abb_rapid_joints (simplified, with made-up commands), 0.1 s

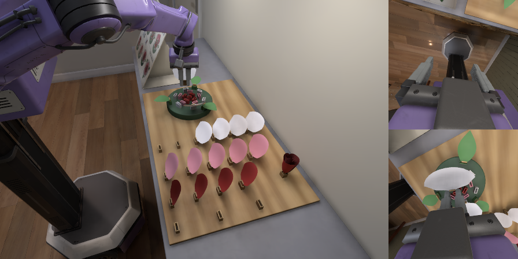R joints 116 14 51 81 -33 -71 -8, 557 -48 118, 1 11 -99, 97 -24 -2, 13. L joints 160 40 58 139 -16 -84 99, 270 108 257, 0 0 -100, 0 -100 0, 94. Torso joints 761. Base. Camera 387 -716 557, 21 68 -71, 95 -30 -1
T_ROB_R: MoveAbsJ [116.5,14.0,50.5,80.7,-32.7,-71.4,-7.7], v10, fine, tool0;
T_ROB_R: g_MoveTo 13.4;
T_ROB_L: MoveAbsJ [160.0,40.2,57.9,139.4,-16.2,-84.1,99.1], v10, fine, tool0;
T_ROB_L: g_MoveTo 94.0;
Set_torso [761.3];
Set_base [0.0,0.0,0.0];

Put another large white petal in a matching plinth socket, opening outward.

T_ROB_R: MoveAbsJ [110.1,9.1,53.8,71.9,-33.1,-73.8,-19.1], v400, fine, tool0;
T_ROB_R: g_MoveTo 9.8;
T_ROB_L: MoveAbsJ [160.0,40.1,58.0,139.3,-16.2,-84.0,99.1], v10, fine, tool0;
